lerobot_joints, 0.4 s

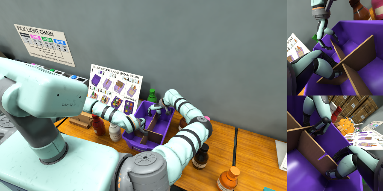R joints 66 42 -72 66 132 -65 -46, 533 -129 93, 0 0 -100, 8 100 0, 38, tips 13 14 105, 18 65 106, 3 64 106. L joints 72 13 -86 95 60 -102 134, 415 -89 88, 5 -5 -100, -100 2 -5, 3, tips 14 -28 105, 18 -42 105, 4 -45 104. Torso joints 390. Base. Camera -141 -296 854, 72 25 -65, 30 -95 -3
{"right_j1.pos": 65.6, "right_j2.pos": 41.9, "right_j3.pos": -71.9, "right_j4.pos": 65.7, "right_j5.pos": 131.5, "right_j6.pos": -64.7, "right_j7.pos": -46.2, "right_grip.pos": 47, "right_thumb_x.pos": 12.8, "right_thumb_y.pos": 14.3, "right_thumb_z.pos": 104.9, "right_index_x.pos": 17.8, "right_index_y.pos": 64.8, "right_index_z.pos": 105.7, "right_middle_x.pos": 3.5, "right_middle_y.pos": 64.2, "right_middle_z.pos": 105.7, "left_j1.pos": 72.0, "left_j2.pos": 13.4, "left_j3.pos": -85.6, "left_j4.pos": 95.5, "left_j5.pos": 60.4, "left_j6.pos": -101.6, "left_j7.pos": 134.4, "left_grip.pos": 3, "left_thumb_x.pos": 13.7, "left_thumb_y.pos": -28.0, "left_thumb_z.pos": 104.7, "left_index_x.pos": 18.1, "left_index_y.pos": -42.1, "left_index_z.pos": 105.5, "left_middle_x.pos": 4.1, "left_middle_y.pos": -44.6, "left_middle_z.pos": 104.3, "t1.pos": 389.8, "forward.pos": 0.0, "left.pos": 0.0, "turn_left.pos": 0.0}

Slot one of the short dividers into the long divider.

{"right_j1.pos": 68.3, "right_j2.pos": 48.6, "right_j3.pos": -71.7, "right_j4.pos": 74.9, "right_j5.pos": 130.7, "right_j6.pos": -64.1, "right_j7.pos": -38.0, "right_grip.pos": 72, "right_thumb_x.pos": 12.8, "right_thumb_y.pos": 3.6, "right_thumb_z.pos": 104.8, "right_index_x.pos": 17.8, "right_index_y.pos": 74.2, "right_index_z.pos": 105.6, "right_middle_x.pos": 3.5, "right_middle_y.pos": 74.6, "right_middle_z.pos": 105.6, "left_j1.pos": 73.0, "left_j2.pos": 14.1, "left_j3.pos": -84.3, "left_j4.pos": 97.2, "left_j5.pos": 62.6, "left_j6.pos": -103.7, "left_j7.pos": 134.9, "left_grip.pos": 34, "left_thumb_x.pos": 12.7, "left_thumb_y.pos": -15.6, "left_thumb_z.pos": 104.6, "left_index_x.pos": 17.9, "left_index_y.pos": -57.5, "left_index_z.pos": 105.9, "left_middle_x.pos": 4.0, "left_middle_y.pos": -59.8, "left_middle_z.pos": 105.5, "t1.pos": 389.8, "forward.pos": 0.0, "left.pos": 0.1, "turn_left.pos": 0.0}
